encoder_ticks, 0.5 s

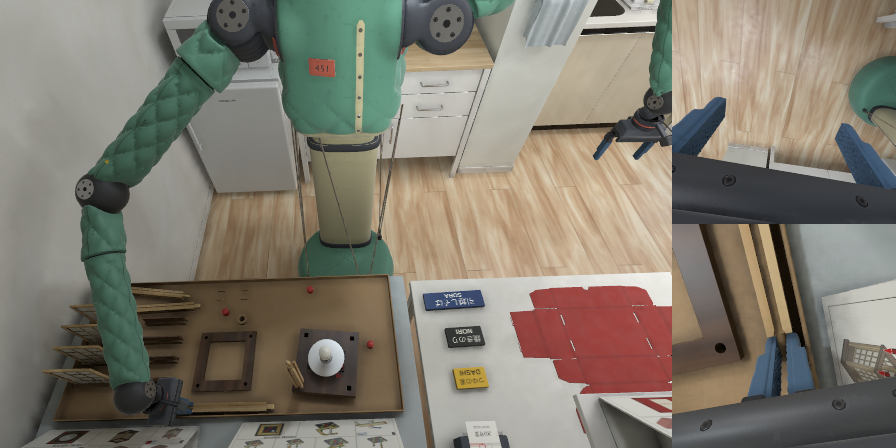R joints 51 46 -76 65 87 -61 101, 825 -432 21, 0 25 -97, 100 3 1, 8. L joints 26 127 -91 114 116 -28 -29, 149 848 316, 0 0 -100, 0 -100 0, 110. Torso joints 943. Base. Camera 983 24 1146, -57 -4 -82, -2 100 -3
2624,2571,1182,2790,3037,1355,3200,8,2342,3493,1015,3344,3363,1729,1718,110,943,0,0,2048

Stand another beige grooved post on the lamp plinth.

2633,2595,1191,2835,3032,1342,3210,0,2343,3493,1014,3344,3363,1729,1718,110,943,0,0,2048
